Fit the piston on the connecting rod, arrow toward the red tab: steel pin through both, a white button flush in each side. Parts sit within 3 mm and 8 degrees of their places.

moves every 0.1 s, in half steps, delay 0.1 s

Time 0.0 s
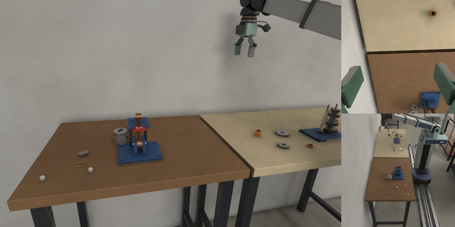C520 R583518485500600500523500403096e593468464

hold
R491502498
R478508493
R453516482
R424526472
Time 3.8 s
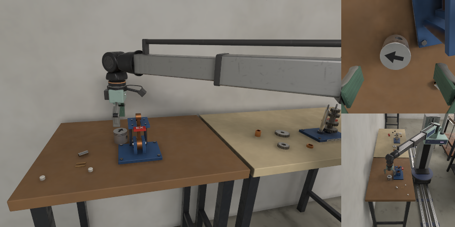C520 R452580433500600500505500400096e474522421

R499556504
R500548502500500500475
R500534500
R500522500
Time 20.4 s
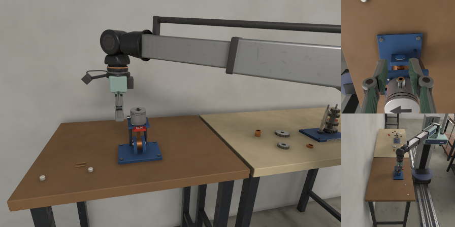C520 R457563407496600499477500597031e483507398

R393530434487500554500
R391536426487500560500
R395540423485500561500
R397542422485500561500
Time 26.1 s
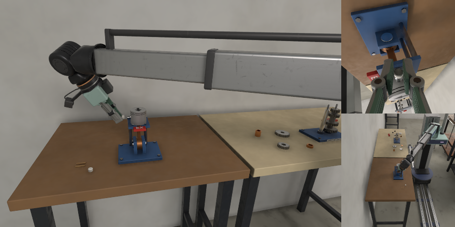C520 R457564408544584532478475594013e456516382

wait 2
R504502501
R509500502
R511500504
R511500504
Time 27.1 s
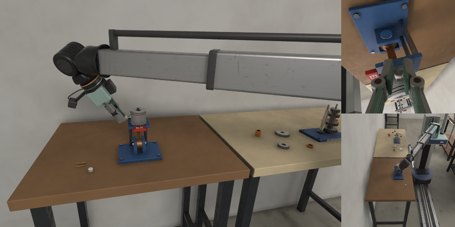C520 R460564408544584532478475594013e459516382

R511500504
R511500504
R509502502
R508504500
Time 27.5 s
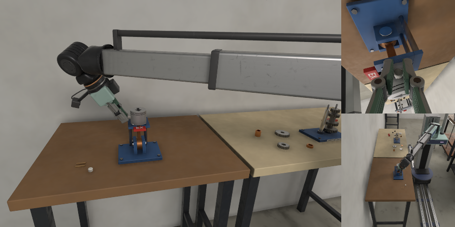C520 R462564409544584532478475594013e461516383

R508504500
R509504502
R509504502498500500500
hold
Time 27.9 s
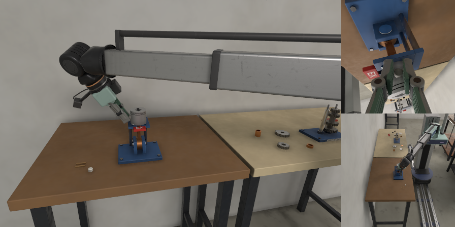C520 R464564409544584532478475594013e462517383

hold
hold
hold
R500500500
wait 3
R500500500500500500510
R500500500500500500507
hold
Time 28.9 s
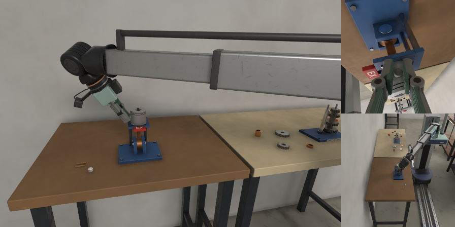C520 R464564409544584531478476595013e463516383

hold
R498500500
R491500498
R487500497
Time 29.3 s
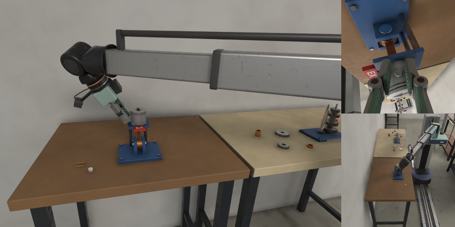C520 R464564409544584531478476595020e462516383

R489502496
hold
hold
hold
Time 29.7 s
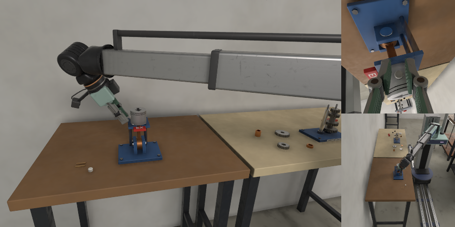C520 R462564409544584531478476595020e461516383

R500500500500500500480
hold
hold
hold
hold
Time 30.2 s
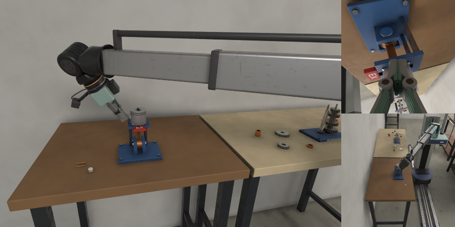C520 R462564409544584531478476595000e461517383

R504500501
R509500502
R511500504
hold
R504500501
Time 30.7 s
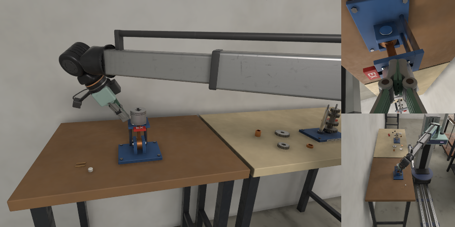C520 R463564409544584531478476595000e462516383

hold
hold
hold
hold
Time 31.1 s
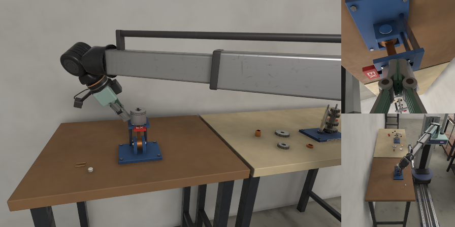C520 R464564409544584531478476595000e462516383

hold
R485498495
R469500490498496500500
R450504478487482507500
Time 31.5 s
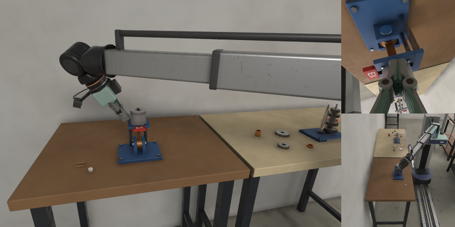C520 R461564408544584531478476595000e460516383

R442512468472466514531
R444516461462450521500
R450522460454442524500
R458526458450438525500
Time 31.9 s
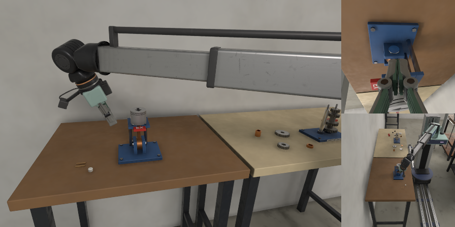C520 R452566403530592524458490590007e459515382

R464528457450438525500
R470530456449436528500
R474532455449436528500
R476534456449436528500
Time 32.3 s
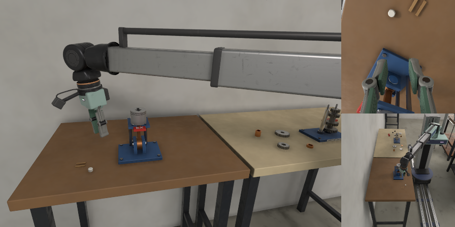C520 R446572395509600501426506567031e464515385

R478536456450438525500
R479536460450438525500
R482536465450440525500
R487536470456446524500
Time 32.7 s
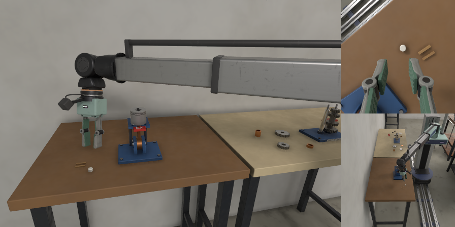C520 R442578387498596471405508531031e466522393

R490538474464454520500
R494536483476470513500
R496532491487484505500
R497522497
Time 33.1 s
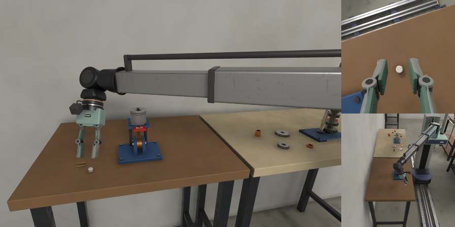C520 R440585383498587451400500504031e464533401

hold
hold
hold
R500506500
R500514502
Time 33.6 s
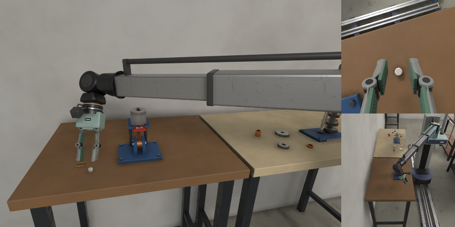C520 R440587382499587450400500503031e463536401

R500526502
R501532504
R500532502
R500528502
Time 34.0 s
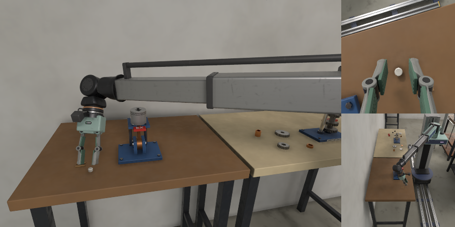C520 R440591383499587450400500503031e463539401

R500518500
R500512500
hold
hold
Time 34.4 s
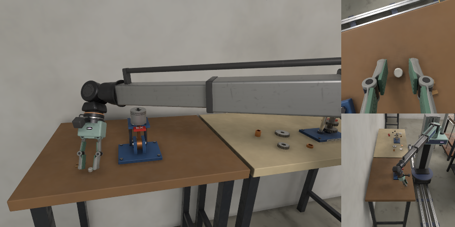C520 R440595383499587450400500503031e463543402

R500500500500500500479
hold
hold
hold
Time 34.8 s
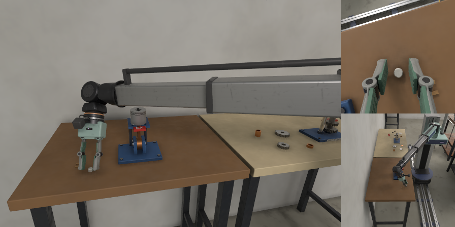C520 R440595383499587450400500503026e463543402

R500502500500500500496
hold
R500500500500500500496
R500500500500500500504
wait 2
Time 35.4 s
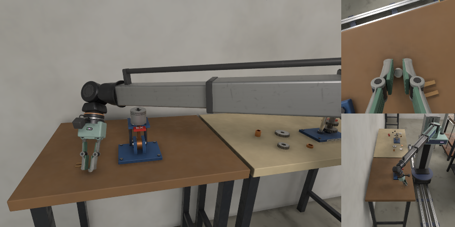C520 R440595383499587450400500503013e463543402

hold
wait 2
R504488499
R512470497502498502500
R532444495508490510500
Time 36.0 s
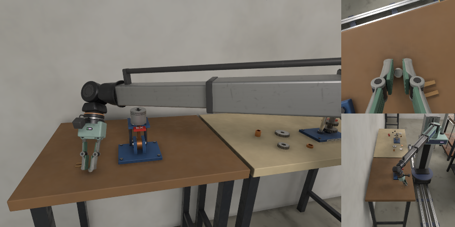C520 R440594383499587450400500503013e464541401

R552426495517480521500
R569422495526468533500
R575426498534458542500
R582432502537452545500
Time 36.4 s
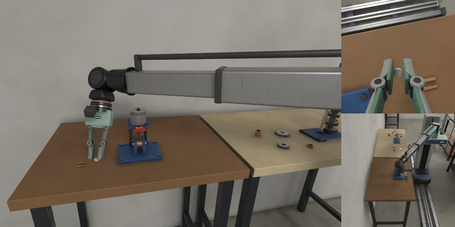C520 R448583382494590458401489491013e474530396

R588434507539452547500
R591440515539452547500
R590444519539452549500
R588450528539452549500
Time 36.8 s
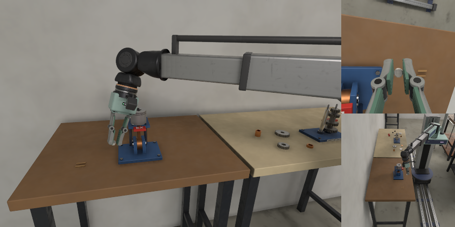C520 R464571383476594476415468458013e500517387

R585456534539452547500
R581464542539452547500
R574472547539452547500
R565482555539452547500
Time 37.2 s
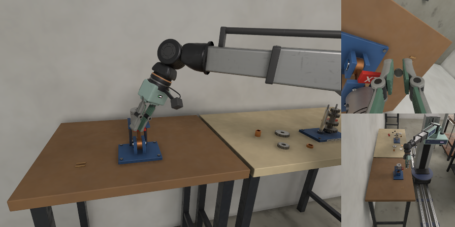C520 R479562389454588488445461426013e528513385

R556490559539452547500
R542500562539454545500
R532506563537454545500
R520514561536456543500
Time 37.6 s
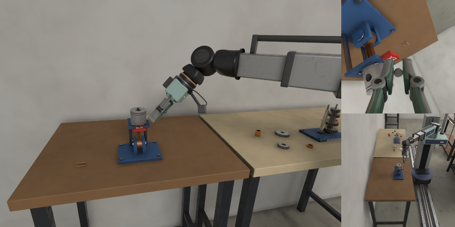C520 R490560399433573490481470406013e549518391

R509518559536458541500
R498522556533462538500
R490524549527468531500
R483522534517478521500
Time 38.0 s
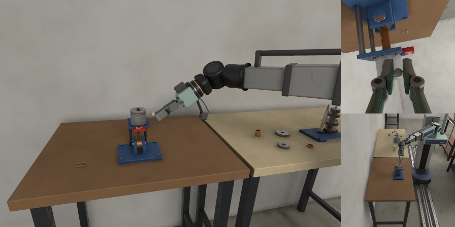C520 R493563410419556484513490401013e558529403

R480518521
R485510507503496503500
hold
hold
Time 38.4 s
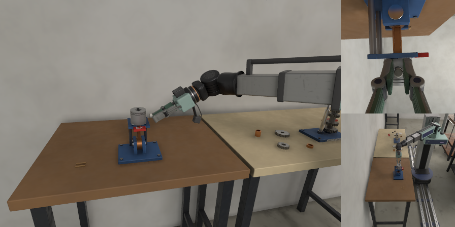C520 R489566415416550480523499403013e556535410

hold
R498500500
R494500499
R489500498
R487502497
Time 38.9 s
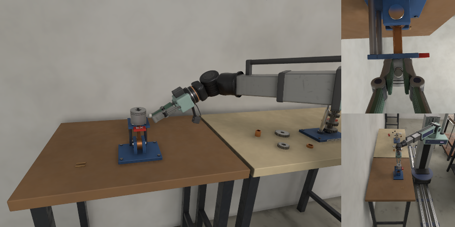C520 R489566415416550480523500403013e555535410

R487500497
R487500497
R489500498
R491504498
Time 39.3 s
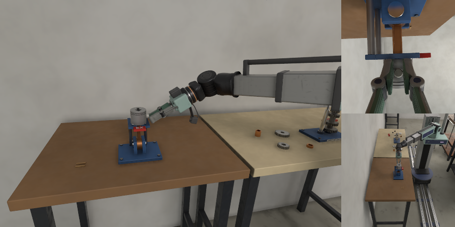C520 R487566415416550480523500403013e554535410

R492504500
R491504498
R489504498
hold
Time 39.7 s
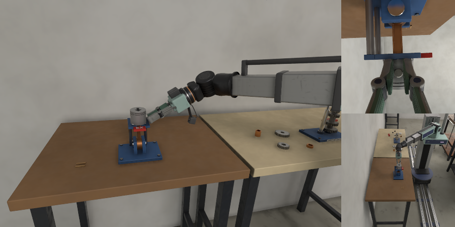C520 R485566414415549480523500403013e552535410

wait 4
R498502500500500500500
hold
hold
hold
R500500500
hold
hold
hold
R500500500500500500510
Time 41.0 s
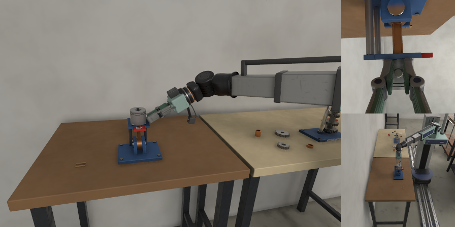C520 R485566414415549480523500403013e552535410

R500500500500500500507
hold
hold
hold
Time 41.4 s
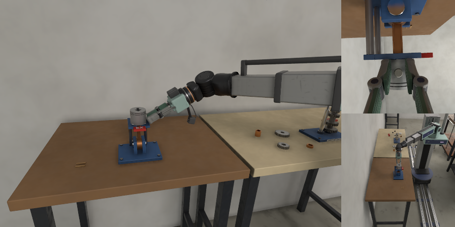C520 R485566414415549480523500403020e552535410

R509500502
R513502503
R513502503
R506500501
hold
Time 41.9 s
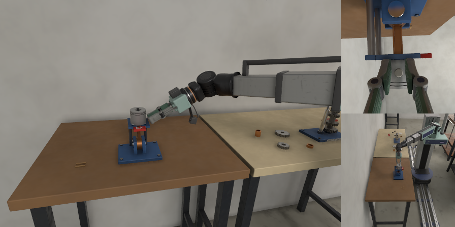C520 R487567415415549480523500403020e554535410

hold
hold
R500500500500500498480
hold
hold
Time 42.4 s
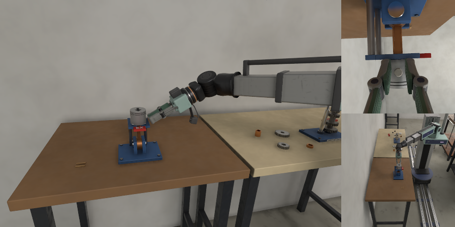C520 R487567415416550480523500403020e554535410

hold
hold
hold
R498500500
R494500499
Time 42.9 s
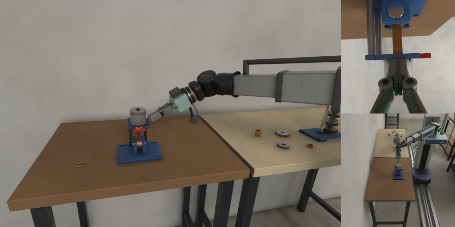C520 R487566415416550480523499403000e554535410

R491500498
R491500498
R491500498
hold
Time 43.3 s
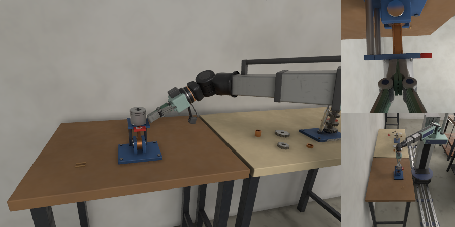C520 R485566414416550480523499403000e553535410

hold
hold
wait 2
R511500502
R526498507502500500500
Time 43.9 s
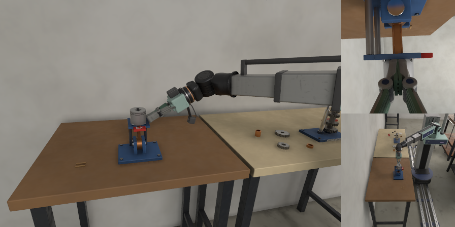C520 R485566414416550480523499403000e552535410

R550490512503500493500
R569482515505500485540
R578472518508500470540
R575466516511500457540
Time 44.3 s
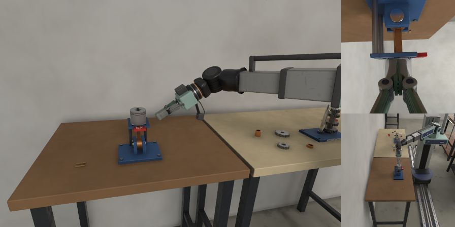C520 R494564416419556481523500403000e558532410

R561468515510500453540
R543472511509500457540
R526480508507500468540
R515486505505500478540
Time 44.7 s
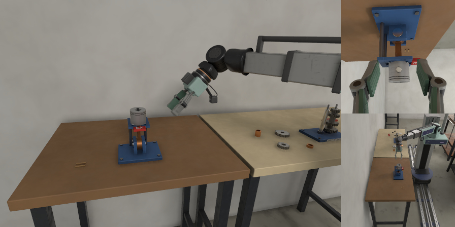C520 R505559419437576485523500403065e560517411

R507492503503500487519
hold
R500500500
hold
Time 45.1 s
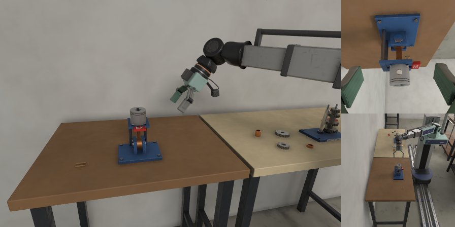C520 R506557419443581487523500403096e557512410

hold
hold
hold
hold
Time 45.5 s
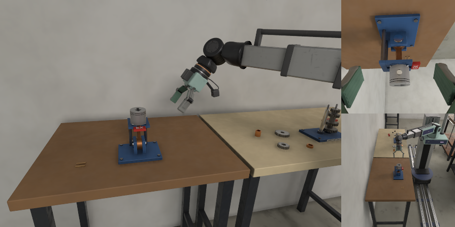C520 R506557419443581487523500403096e558512410

hold
hold
hold
hold
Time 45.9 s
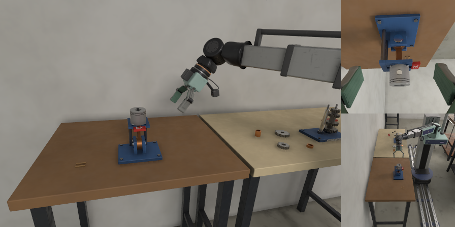C520 R506557419443581487523500403096e558512410

done
